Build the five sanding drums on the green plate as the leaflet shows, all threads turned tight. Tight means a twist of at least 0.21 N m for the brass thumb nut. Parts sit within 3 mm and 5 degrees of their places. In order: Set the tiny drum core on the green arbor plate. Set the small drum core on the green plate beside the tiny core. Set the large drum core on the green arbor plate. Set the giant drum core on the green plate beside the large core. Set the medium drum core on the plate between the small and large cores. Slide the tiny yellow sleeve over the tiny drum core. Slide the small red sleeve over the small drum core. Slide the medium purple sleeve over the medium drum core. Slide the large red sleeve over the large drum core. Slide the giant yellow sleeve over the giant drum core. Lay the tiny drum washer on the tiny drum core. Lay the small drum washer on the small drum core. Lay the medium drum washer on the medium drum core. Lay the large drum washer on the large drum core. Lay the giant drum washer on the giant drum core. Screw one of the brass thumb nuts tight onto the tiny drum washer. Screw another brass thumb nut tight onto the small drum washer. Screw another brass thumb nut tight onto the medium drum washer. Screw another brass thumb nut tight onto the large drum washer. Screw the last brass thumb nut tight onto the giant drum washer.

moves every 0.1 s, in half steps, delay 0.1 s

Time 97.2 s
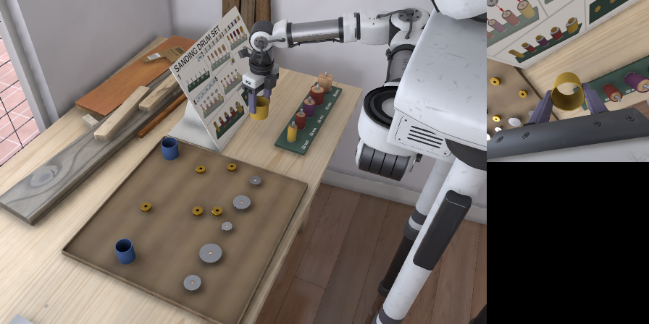C544 R516707524500600500566500575054e600632499

R584486604501504498500
R585486602503506500500
R589488600502506501500
R591490597500504500500
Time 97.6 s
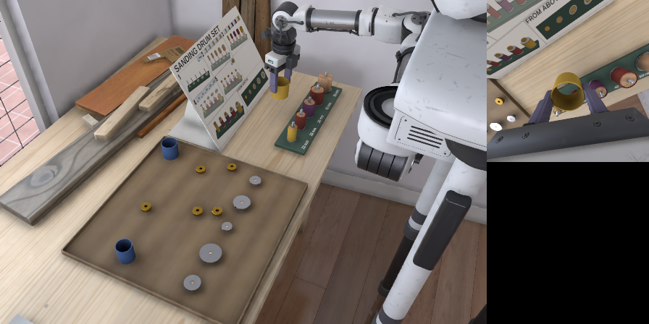C544 R534704545501600500568499573054e607633496

R593494596500504500500
R594496594501504498500
R599498591501504498500
R599502588501504498500
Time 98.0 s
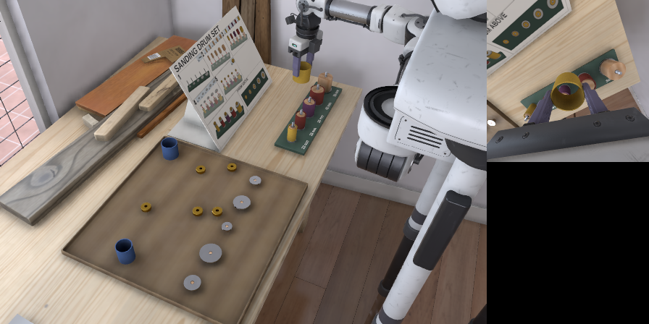C544 R555702567501600500571500571054e610636496

R598510582
R589516575501502498500
R565524553
R536528531
